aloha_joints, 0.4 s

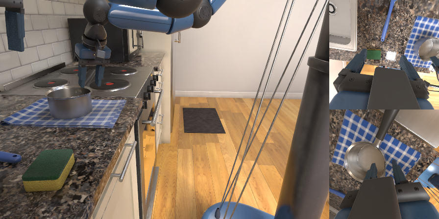R joints -28 38 59 -16 -87 76, 647 17 1007, 28 -16 -95, -74 -67 -10, 44. L joints 10 45 74 2 -109 -10, 686 321 1153, 17 0 -99, 0 -100 0, 94. Torso joints 817. Camera 346 731 1204, 7 -93 -37, -100 -8 0
[0.183, 0.784, 1.295, 0.031, -1.910, -0.171, 1.00, -0.489, 0.661, 1.028, -0.276, -1.515, 1.331, 0.47, 0.817]

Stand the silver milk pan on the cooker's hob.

[0.182, 0.785, 1.293, 0.030, -1.909, -0.171, 1.00, -0.473, 0.689, 0.890, -0.275, -1.405, 1.344, 0.47, 0.817]
